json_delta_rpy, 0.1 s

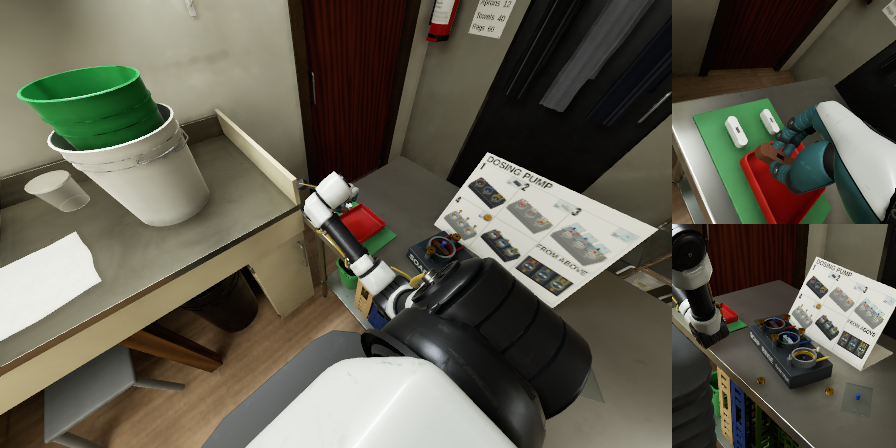R 460 -418 119, 5 -6 -100, 55 -83 8, 11, tips 15 33 124, 24 59 126, 7 59 125, -10 43 56, -22 42 51. Base. Head -40 50. Camera 50 -54 682, 49 -41 -77, -64 -77 0

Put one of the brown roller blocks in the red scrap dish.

{"arm": {"position": {"x": -5.5, "y": -8.1, "z": -7.6}, "rotation": {"roll": 0.0, "pitch": 0.0, "yaw": -7.1}, "grip": 0.00}}
